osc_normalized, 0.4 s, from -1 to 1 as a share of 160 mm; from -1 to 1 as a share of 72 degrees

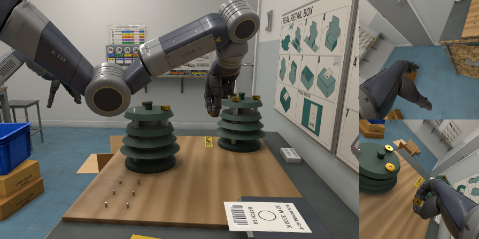R 548 -380 174, 0 -1 -100, 64 77 0, 17, tips 16 32 123, 24 63 125, 6 64 125, -10 43 56, -22 41 51. L 435 274 124, 0 0 -100, -100 0 0, 96, tips 15 12 123, 21 -106 124, 4 -106 125, -13 -107 122, -28 -104 102. Base. Camera 1 -786 321, 69 68 -25, 70 -72 0

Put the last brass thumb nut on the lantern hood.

[-0.120, 0.135, 0.089, -0.001, -0.006, 0.190, 0.95, 0.000, 0.000, 0.000, 0.000, 0.000, 0.000, 0.000, 0.000, 0.000, 0.000, 0.000, 0.000, 0.000, 0.000, 0.000, 0.000, 0.002, -0.001, 0.000, 0.000, 0.000, -1.00, 0.000, 0.000, 0.000, 0.000, 0.000, 0.000, 0.000, 0.000, 0.000, 0.000, 0.000, 0.000, 0.000, 0.000, 0.000, 0.000, 0.000, 0.000]
